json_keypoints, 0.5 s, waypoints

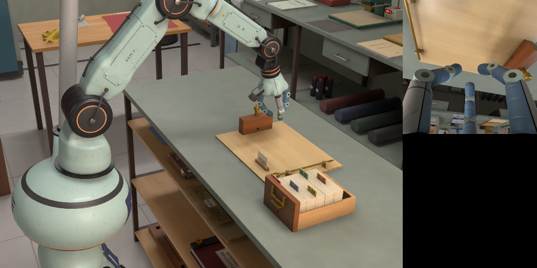R 578 133 155, 25 10 -96, 0 99 11, 32, tips 0 -24 146, 20 12 146, -21 12 146. Base. Camera 0 -1343 898, 19 86 -47, 98 -21 0
{"arm": {"points": [547.6, 120.3, 270.4, 577.9, 106.9, 152.2, 578.1, 158.3, 157.8], "thumb": [0.0, -23.8, 146.4], "index": [20.3, 11.6, 146.1], "middle": [-21.0, 12.2, 146.1]}, "base": [0.0, 0.0, 0.000]}

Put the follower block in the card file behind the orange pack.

{"arm": {"points": [534.4, 229.4, 266.9, 579.8, 226.5, 152.9, 555.3, 272.4, 153.8], "thumb": [0.0, -23.9, 146.4], "index": [20.8, 11.8, 145.8], "middle": [-21.1, 12.2, 146.1]}, "base": [0.2, 0.4, 0.000]}
